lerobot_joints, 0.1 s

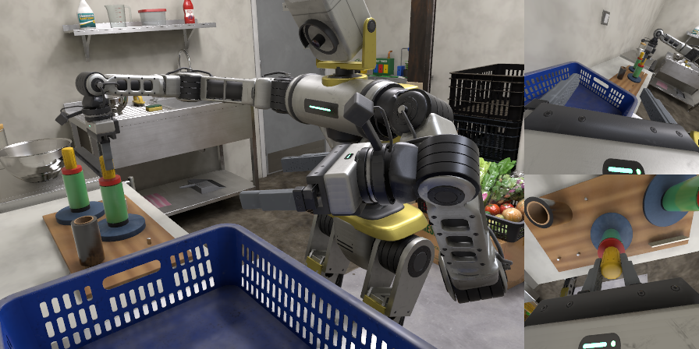R joints 98 54 -89 69 -88 99 14, 520 -391 207, 0 0 -100, 4 -100 0, 31. L joints 24 40 28 106 -74 89 -32, 439 308 334, 51 -84 -16, -85 -53 5, 110. Torso joints 439. Base. Camera 709 745 522, -48 -82 -33, -85 52 -6
{"right_j1.pos": 98.1, "right_j2.pos": 53.6, "right_j3.pos": -88.9, "right_j4.pos": 69.3, "right_j5.pos": -88.2, "right_j6.pos": 98.8, "right_j7.pos": 13.7, "right_grip.pos": 28, "left_j1.pos": 24.4, "left_j2.pos": 39.9, "left_j3.pos": 27.6, "left_j4.pos": 105.7, "left_j5.pos": -74.5, "left_j6.pos": 88.8, "left_j7.pos": -32.3, "left_grip.pos": 100, "t1.pos": 439.3, "forward.pos": 0.0, "left.pos": 0.0, "turn_left.pos": 0.0}

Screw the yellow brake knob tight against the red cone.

{"right_j1.pos": 97.8, "right_j2.pos": 53.4, "right_j3.pos": -88.4, "right_j4.pos": 68.9, "right_j5.pos": -88.5, "right_j6.pos": 99.0, "right_j7.pos": 41.0, "right_grip.pos": 23, "left_j1.pos": 24.5, "left_j2.pos": 39.9, "left_j3.pos": 27.5, "left_j4.pos": 105.6, "left_j5.pos": -74.5, "left_j6.pos": 88.8, "left_j7.pos": -32.4, "left_grip.pos": 100, "t1.pos": 439.4, "forward.pos": 0.0, "left.pos": 0.0, "turn_left.pos": 0.0}
